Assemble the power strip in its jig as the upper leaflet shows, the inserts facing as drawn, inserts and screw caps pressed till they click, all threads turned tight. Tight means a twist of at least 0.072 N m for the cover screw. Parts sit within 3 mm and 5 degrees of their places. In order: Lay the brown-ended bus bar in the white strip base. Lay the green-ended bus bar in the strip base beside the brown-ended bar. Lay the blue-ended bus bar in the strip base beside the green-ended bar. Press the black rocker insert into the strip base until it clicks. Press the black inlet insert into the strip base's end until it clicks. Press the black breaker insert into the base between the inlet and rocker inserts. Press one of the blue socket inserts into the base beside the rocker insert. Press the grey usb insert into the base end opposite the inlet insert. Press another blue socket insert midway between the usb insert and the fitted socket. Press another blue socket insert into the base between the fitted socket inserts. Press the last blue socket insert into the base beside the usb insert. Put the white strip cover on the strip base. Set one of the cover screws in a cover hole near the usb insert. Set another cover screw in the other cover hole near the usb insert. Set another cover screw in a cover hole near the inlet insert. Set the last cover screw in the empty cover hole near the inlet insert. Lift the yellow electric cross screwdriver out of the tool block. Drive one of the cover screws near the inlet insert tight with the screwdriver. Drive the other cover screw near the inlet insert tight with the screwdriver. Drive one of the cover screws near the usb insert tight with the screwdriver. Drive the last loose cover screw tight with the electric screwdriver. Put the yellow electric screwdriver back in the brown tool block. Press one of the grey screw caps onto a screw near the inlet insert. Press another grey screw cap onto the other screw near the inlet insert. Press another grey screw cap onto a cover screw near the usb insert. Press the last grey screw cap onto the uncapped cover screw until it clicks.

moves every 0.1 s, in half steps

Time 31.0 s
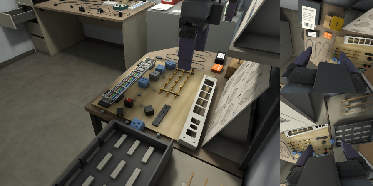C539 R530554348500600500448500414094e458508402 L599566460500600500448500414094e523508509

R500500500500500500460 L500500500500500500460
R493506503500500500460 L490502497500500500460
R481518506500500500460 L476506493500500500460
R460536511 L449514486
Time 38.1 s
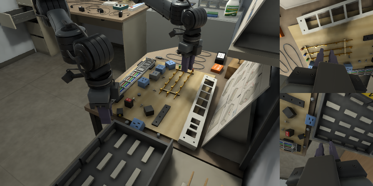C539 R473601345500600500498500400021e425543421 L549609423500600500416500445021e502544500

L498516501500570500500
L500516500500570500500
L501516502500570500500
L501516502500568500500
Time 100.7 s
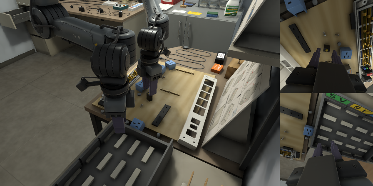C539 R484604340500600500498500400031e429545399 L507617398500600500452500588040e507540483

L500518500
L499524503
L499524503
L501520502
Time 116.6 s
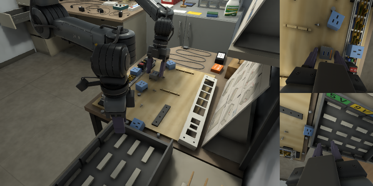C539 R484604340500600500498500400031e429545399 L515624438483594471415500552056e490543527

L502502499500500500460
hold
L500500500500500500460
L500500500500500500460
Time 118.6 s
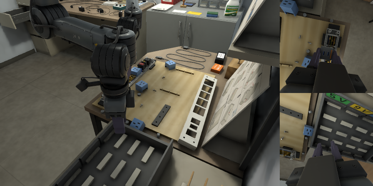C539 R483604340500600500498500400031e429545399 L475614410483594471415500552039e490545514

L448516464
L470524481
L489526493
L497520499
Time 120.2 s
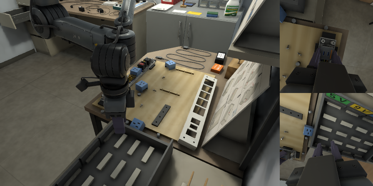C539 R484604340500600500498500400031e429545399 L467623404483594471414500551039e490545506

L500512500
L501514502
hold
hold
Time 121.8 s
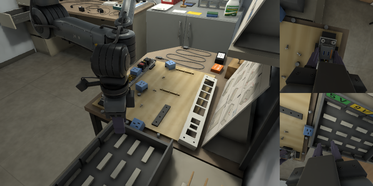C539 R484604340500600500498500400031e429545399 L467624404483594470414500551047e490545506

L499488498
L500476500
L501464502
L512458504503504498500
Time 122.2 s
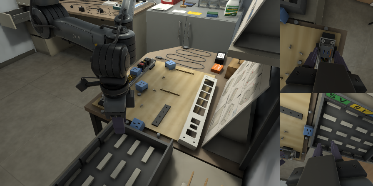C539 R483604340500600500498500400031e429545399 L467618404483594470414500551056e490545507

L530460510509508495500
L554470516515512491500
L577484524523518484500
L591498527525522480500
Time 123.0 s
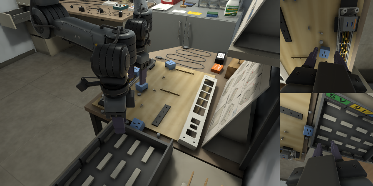C539 R484604340500600500498500400031e429545399 L495615413498600498428500569056e498545502

L512518504
L503512501
hold
hold
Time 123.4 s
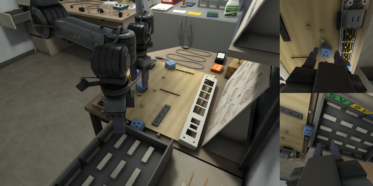C539 R483604340500600500498500400031e429545399 L497618414500600500429500570056e500544501

hold
hold
L499504503
L499510503
L500516504
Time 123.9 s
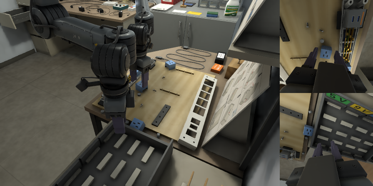C539 R483604340500600500498500400031e429545399 L497619414500600500429500570056e500544501

L502522503
L501524502
L500522500
L499516498
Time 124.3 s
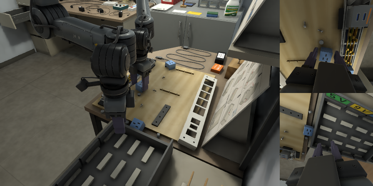C539 R484604340500600500498500400031e429545399 L497624414500600500429500570056e502544501

L500510500500500500460
L500504500500500500460
L500502500500500500460
hold
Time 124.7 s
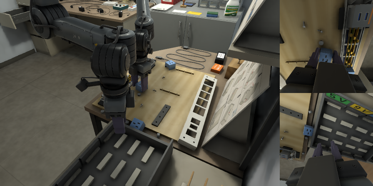C539 R483604340500600500498500400031e429545399 L497625414500600500429500570040e502544500

L500500500500500500460
L500500500500500500490
L500498500500500500490
L500494500500500500490
L500486500
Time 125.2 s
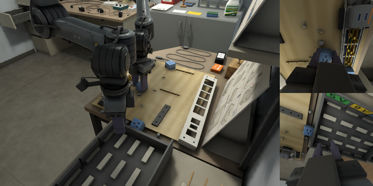C539 R484604340500600500498500400031e429545399 L497624414500600500429500570040e502544500

L500474500
L498464501
L497462502501490502500
L493466504500478500500
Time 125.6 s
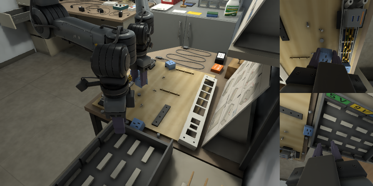C539 R484604340500600500498500400031e429545399 L497618415500600500427500568040e500545502

L488478507500462500500
L485488509500448500500
L482496509500438500500
L481498511502432499500
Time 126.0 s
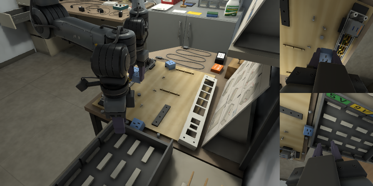C539 R484604340500600500498500400031e429545399 L494614416500600500407500536040e497545506

L481500511500432500500
L481500511500432500500
L479500512500430500500
L478500511500430500500
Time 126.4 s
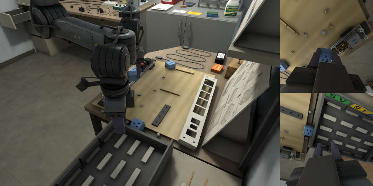C539 R484604340500600500498500400031e429545399 L489614419500600500401500484040e495545508

L481500511500432500500
L481500511500432500500
L479502512500432500500
L481504511502436499500
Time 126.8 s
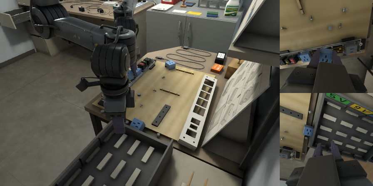C539 R484604340500600500498500400031e429545399 L485614422500600500423499436040e493545510

L485510509502448499500
L489516504500460500500
L492524502500476500500
L497528502500488500500
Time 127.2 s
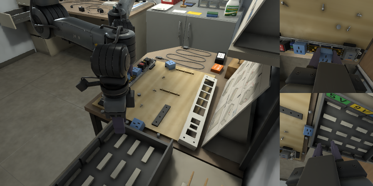C539 R483604340500600500498500400031e429545399 L482618423500600500447500415040e490545509

L500522500
L500514500
L500506500
hold
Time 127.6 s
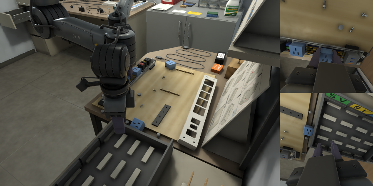C539 R483604340500600500498500400031e429545399 L482621423500600500449500414040e488545509

hold
L502502499
L503504501
L501508502499500498500
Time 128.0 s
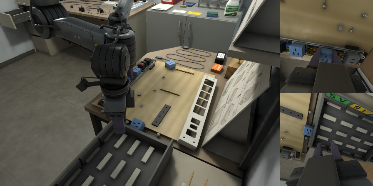C539 R484604340500600500498500400031e429545399 L483622423500600500448500414040e488545509

L501512502
L502514499
L500512500
L500512500
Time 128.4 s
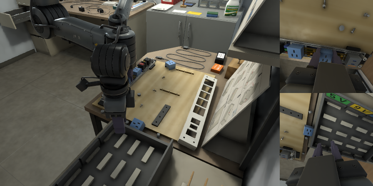C539 R484604340500600500498500400031e429545400 L483624423500600500448500414040e488545508

hold
L501514502
hold
L501508502
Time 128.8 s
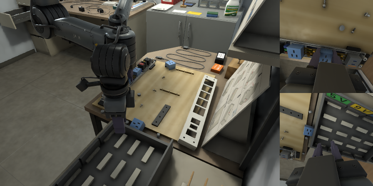C539 R484604340500600500498500400031e429545400 L483624423500600500448500414040e487545508

L500502500
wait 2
L500502500500500500510
L500502500500500500507
hold
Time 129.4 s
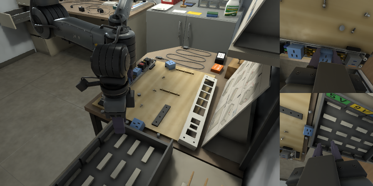C539 R484604340500600500498500400031e429545399 L483624423500600500448500414040e488545508

hold
hold
hold
L500494500
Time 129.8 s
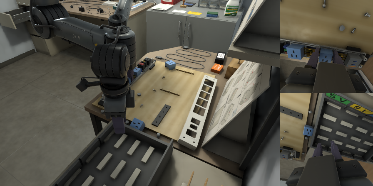C539 R484604340500600500498500400031e429545399 L483624423500600500448500414047e488545508

L500486500
L503474501500500500509
L505458504500498500500
L517454513500490500500
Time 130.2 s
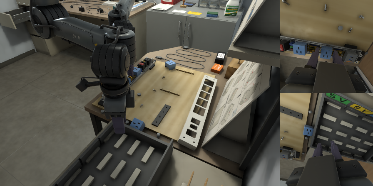C539 R483604340500600500498500400031e429545399 L483617424500600500450500414052e490545510

L537460527500480500500
L561472543500468500500
L582488558500456500500
L594498567501448502500
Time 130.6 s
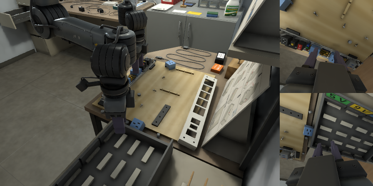C539 R484604340500600500498500400031e429545399 L498612434500600499475499403056e493544520

L600500568500446500500
L601502570502446499500
L602502572502446499500
L602502569500446500500
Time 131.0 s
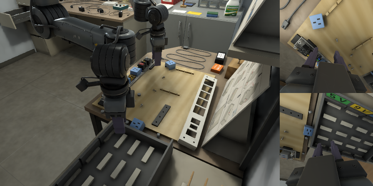C539 R484604340500600500498500400031e429545399 L521612450500600500516500401056e486542528

L598504565500448500500
L582510555502454499500
L562518542502466499500
L537520527502480499500
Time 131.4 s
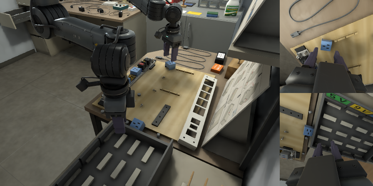C539 R484604340500600500498500400031e429545400 L537615461499600500546500411056e478542523

L514518512501492497500
L504514502499498498500
hold
hold
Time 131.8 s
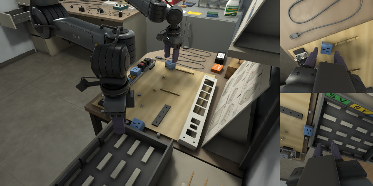C539 R483604340500600500498500400031e429545399 L538617462500600499547500412056e475542520

hold
L501506502
L502512499
L502518499502498499500
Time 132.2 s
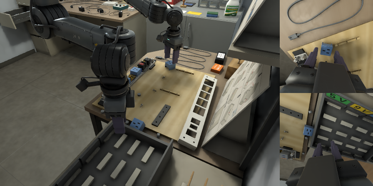C539 R483604340500600500498500400031e429545399 L538619462500600500547500412056e475542519

L502522499
L501524502
L498522501
L498516501
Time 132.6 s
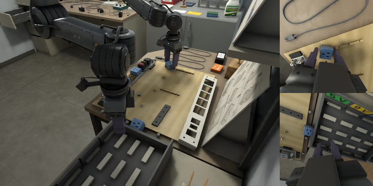C539 R483604340500600500498500400031e429545399 L538624462500600500548500412056e474542516

L500510500500500500460
L500504500500500500460
L500500500500500500460
L500500500
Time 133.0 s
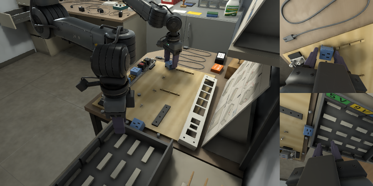C539 R483604340500600500498500400031e429545399 L538624462500600500548500412049e474542515

hold
L500500500500500500460
L500498500500500500490
L500492500500500500490
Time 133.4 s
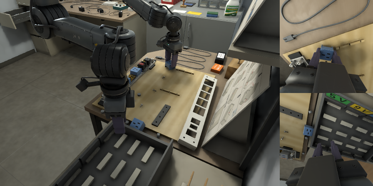C539 R483604340500600500498500400031e429545399 L538624462500600500548500412039e474542515

L500486500500500500490
L500474500
L500462500
L500456500500504500500
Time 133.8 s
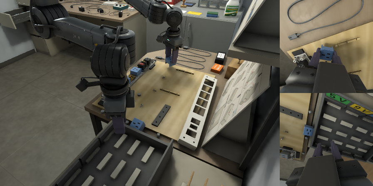C539 R483604340500600500498500400031e429545399 L538617462501600500548500412039e475542519

L496456498501508502500
L485464490501522502500
L476476487500536500500
L464488482500552500500
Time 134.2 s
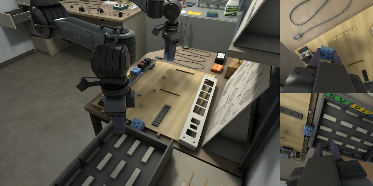C539 R484604340500600500498500400031e429545399 L534610460501600501528500404039e481542527

L453496477498564501500
L452500475498568501500
L451500473500570500500
L452498475500570500500
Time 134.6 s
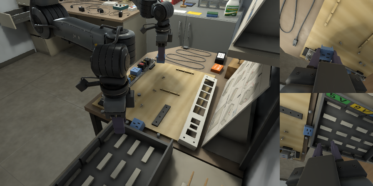C539 R483604340500600500498500400031e429545399 L523610454501600500476501403039e484541532

L452498475501570502500
L451500473499570503500
L451500473498570501500
L450500474500570500500
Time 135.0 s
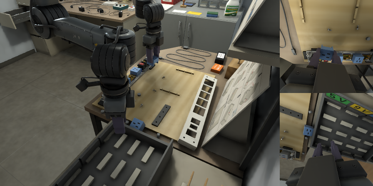C539 R483604340500600500498500400031e429545399 L512610449501600500429500430039e488541534

L452500475500570500500
L454500474499570503500
L451500473499570503500
L450500474500568500500
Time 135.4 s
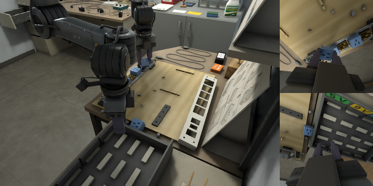C539 R483604340500600500498500400031e429545399 L502610443500600500403500476039e493542533

L452500475500568500500
L452500475500570500500
L452500475501570502500
L456504477501562502500
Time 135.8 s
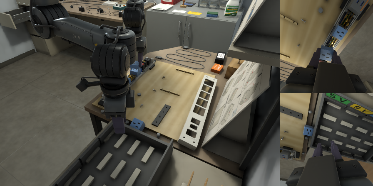C539 R483604340500600500498500400031e429545399 L492610438500600500404500529039e497543528

L463510481498552501500
L474520488498538501500
L486528492500522500500
L492534495500510500500
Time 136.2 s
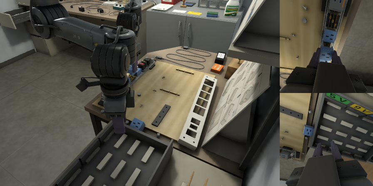C539 R483604340500600500498500400031e429545399 L486616435500600500414500552039e499544523

L499534498
L501524502
L501514502
L500506500
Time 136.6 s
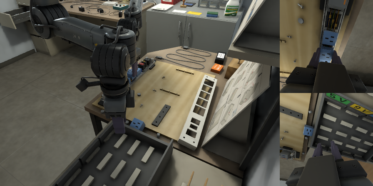C539 R483604340500600500498500400031e429545399 L486620435500600500415500552039e500544522

hold
hold
L499502498
hold
L497504499
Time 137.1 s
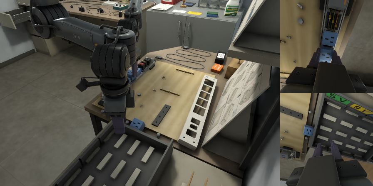C539 R484604340500600500498500400031e429545399 L486621435500600500414500552039e500544522

L497508499
L500512500
L500512500
L500512500
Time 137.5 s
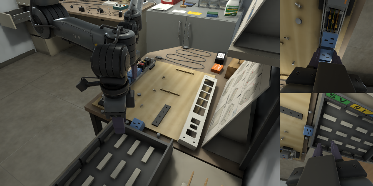C539 R484604340500600500498500400031e429545399 L486623435500600500414500552039e500544521

L500510500
L500512500
hold
L500514500
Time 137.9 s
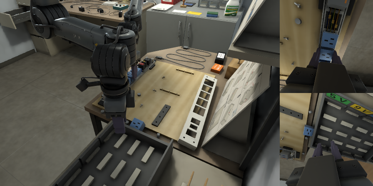C539 R484604340500600500498500400031e429545400 L486623435500600500415500552039e500544521

L500510500500498500500
L500506500
L500502500
L500500500
hold
